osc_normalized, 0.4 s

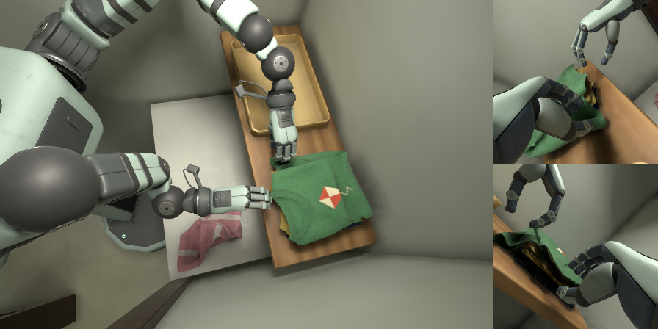R 551 -36 413, 75 13 -64, 63 12 77, 32, tips 12 17 104, 18 61 105, 3 62 105, -11 62 102. L 578 86 424, 10 -24 -97, -36 90 -25, 25, tips 12 -21 104, 18 -58 105, 3 -58 105, -10 -59 102. Base. Camera 482 -149 965, 5 33 -94, 99 14 10

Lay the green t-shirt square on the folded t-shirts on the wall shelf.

[0.038, 0.012, -0.019, 0.009, 0.003, 0.010, 0.21, 0.000, 0.000, 0.000, 0.000, 0.000, 0.000, 0.000, 0.000, 0.000, 0.000, 0.000, 0.000, 0.006, -0.009, -0.068, -0.018, -0.015, -0.087, 0.39, 0.000, 0.000, 0.000, 0.000, 0.000, 0.000, 0.000, 0.000, 0.000, 0.000, 0.000, 0.000, 0.000, 0.000, 0.000]
